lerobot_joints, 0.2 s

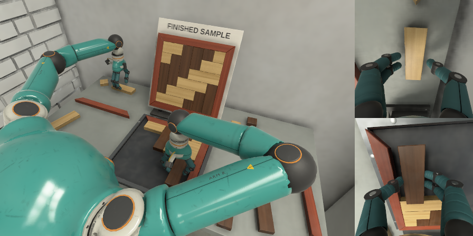R joints 127 71 -94 136 101 -73 -19, 353 -140 38, 0 0 -100, -30 96 0, 39, tips 0 -29 145, 12 28 147, -12 28 146. L joints 98 77 -69 64 -85 92 25, 591 448 40, -1 0 -100, 97 24 -1, 53, tips 0 36 145, 12 -34 147, -12 -34 147. Torso joints 401. Base. Camera -3 -403 680, 59 45 -66, 63 -78 3
{"right_j1.pos": 126.8, "right_j2.pos": 70.7, "right_j3.pos": -93.8, "right_j4.pos": 135.7, "right_j5.pos": 101.1, "right_j6.pos": -73.5, "right_j7.pos": -18.5, "right_grip.pos": 31, "right_thumb_x.pos": 0.0, "right_thumb_y.pos": -28.9, "right_thumb_z.pos": 145.1, "right_index_x.pos": 11.5, "right_index_y.pos": 27.6, "right_index_z.pos": 146.6, "right_middle_x.pos": -11.5, "right_middle_y.pos": 27.6, "right_middle_z.pos": 146.4, "left_j1.pos": 98.3, "left_j2.pos": 76.6, "left_j3.pos": -68.8, "left_j4.pos": 64.4, "left_j5.pos": -84.6, "left_j6.pos": 91.7, "left_j7.pos": 24.5, "left_grip.pos": 42, "left_thumb_x.pos": 0.0, "left_thumb_y.pos": 35.6, "left_thumb_z.pos": 145.3, "left_index_x.pos": 11.5, "left_index_y.pos": -34.3, "left_index_z.pos": 146.5, "left_middle_x.pos": -11.5, "left_middle_y.pos": -34.4, "left_middle_z.pos": 146.7, "t1.pos": 401.1, "forward.pos": 0.0, "left.pos": 0.0, "turn_left.pos": 0.0}

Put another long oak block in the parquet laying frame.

{"right_j1.pos": 125.3, "right_j2.pos": 69.8, "right_j3.pos": -94.5, "right_j4.pos": 135.2, "right_j5.pos": 99.0, "right_j6.pos": -72.6, "right_j7.pos": -18.0, "right_grip.pos": 19, "right_thumb_x.pos": 0.0, "right_thumb_y.pos": -14.4, "right_thumb_z.pos": 141.2, "right_index_x.pos": 11.5, "right_index_y.pos": 16.4, "right_index_z.pos": 144.2, "right_middle_x.pos": -11.5, "right_middle_y.pos": 16.5, "right_middle_z.pos": 143.4, "left_j1.pos": 96.7, "left_j2.pos": 76.2, "left_j3.pos": -68.9, "left_j4.pos": 64.6, "left_j5.pos": -84.7, "left_j6.pos": 90.0, "left_j7.pos": 24.7, "left_grip.pos": 42, "left_thumb_x.pos": 0.0, "left_thumb_y.pos": 35.9, "left_thumb_z.pos": 145.3, "left_index_x.pos": 11.5, "left_index_y.pos": -35.0, "left_index_z.pos": 146.6, "left_middle_x.pos": -11.5, "left_middle_y.pos": -34.7, "left_middle_z.pos": 146.7, "t1.pos": 401.2, "forward.pos": 0.0, "left.pos": 0.0, "turn_left.pos": 0.0}
